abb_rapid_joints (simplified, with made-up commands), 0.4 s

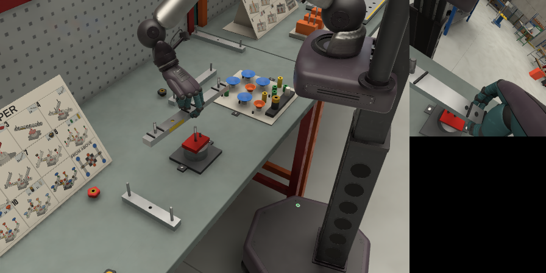R joints 3 63 49 84 -15 71 -119, 416 259 179, 1 0 -100, -95 32 -1, 25, tips 15 26 124, 23 66 125, 6 66 125, -10 43 56, -22 42 51. Torso joints 863. Base. Camera 35 1149 909, 27 -71 -65, -94 -35 0
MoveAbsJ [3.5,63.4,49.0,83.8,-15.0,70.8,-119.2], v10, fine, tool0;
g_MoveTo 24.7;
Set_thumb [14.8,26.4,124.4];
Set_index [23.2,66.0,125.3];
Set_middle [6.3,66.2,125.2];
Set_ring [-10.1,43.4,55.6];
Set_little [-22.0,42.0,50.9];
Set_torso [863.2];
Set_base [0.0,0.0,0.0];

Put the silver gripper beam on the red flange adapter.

MoveAbsJ [1.8,66.6,47.6,85.3,-17.7,68.6,-121.6], v100, fine, tool0;
g_MoveTo 10.0;
Set_thumb [16.5,47.3,118.3];
Set_index [22.0,55.4,122.3];
Set_middle [5.4,55.6,121.1];
Set_ring [-10.3,43.7,55.4];
Set_little [-21.6,42.0,50.9];
Set_base [0.1,0.1,0.0];
